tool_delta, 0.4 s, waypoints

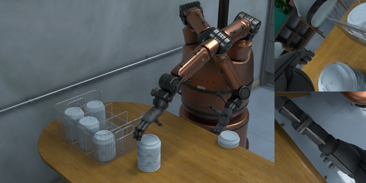R 342 1002 1680, -75 8 -66, 3 100 9, 54, tips 103 2 27, 20 68 88, 4 71 94, -11 66 89. L 30 862 1394, 0 100 1, 75 -1 66, 81, tips 12 28 92, 18 -107 92, 3 -108 93, -11 -108 90. Camera 1615, -1 44 90, 100 2 0

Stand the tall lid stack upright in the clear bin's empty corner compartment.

R500500500500500500499t500499499i500500500m500500500r500500500 L499500519500499500500t500497503i500502501m500502501r500502501
